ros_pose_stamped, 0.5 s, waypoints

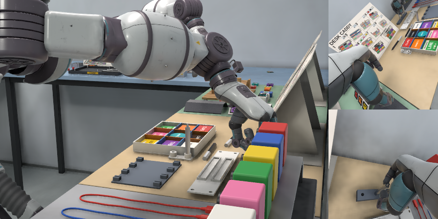R 898 -157 63, 2 -2 -100, 86 -51 3, 7, tips 24 38 133, 26 78 135, 9 54 92. L 634 391 153, 0 0 -100, -81 59 0, 50, tips 21 -10 153, 21 -106 155, 9 -54 93. Base. Camera 1042 -1148 406, -33 91 -23, 94 34 -2
right_pose: {position: {x: 0.8980, y: -0.1574, z: 0.0630}, orientation: {x: 0.868, y: 0.497, z: 0.005, w: 0.014}}
right_gripper: {position: 0.0074}
right_thumb: {thumb_x: 0.0242, thumb_y: 0.0382, thumb_z: 0.1331}
right_index: {index_x: 0.0262, index_y: 0.0776, index_z: 0.1351}
right_middle: {middle_x: 0.0086, middle_y: 0.0544, middle_z: 0.0924}
left_pose: {position: {x: 0.6335, y: 0.3908, z: 0.1534}, orientation: {x: -0.455, y: 0.891, z: -0.001, w: 0.002}}
left_gripper: {position: 0.0498}
left_thumb: {thumb_x: 0.0214, thumb_y: -0.0098, thumb_z: 0.1533}
left_index: {index_x: 0.0212, index_y: -0.1059, index_z: 0.1547}
left_middle: {middle_x: 0.0089, middle_y: -0.0541, middle_z: 0.0931}
base: {forward: 0.0000, left: 0.0000, turn_left: 0.000}

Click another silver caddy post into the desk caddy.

right_pose: {position: {x: 0.8982, y: -0.1576, z: 0.0621}, orientation: {x: 0.868, y: 0.497, z: 0.005, w: 0.014}}
right_gripper: {position: 0.0000}
right_thumb: {thumb_x: 0.0243, thumb_y: 0.0428, thumb_z: 0.1331}
right_index: {index_x: 0.0270, index_y: 0.0684, index_z: 0.1352}
right_middle: {middle_x: 0.0086, middle_y: 0.0539, middle_z: 0.0925}
left_pose: {position: {x: 0.6337, y: 0.3907, z: 0.1537}, orientation: {x: -0.455, y: 0.891, z: -0.001, w: 0.002}}
left_gripper: {position: 0.0504}
left_thumb: {thumb_x: 0.0216, thumb_y: -0.0094, thumb_z: 0.1533}
left_index: {index_x: 0.0213, index_y: -0.1062, index_z: 0.1547}
left_middle: {middle_x: 0.0089, middle_y: -0.0541, middle_z: 0.0932}
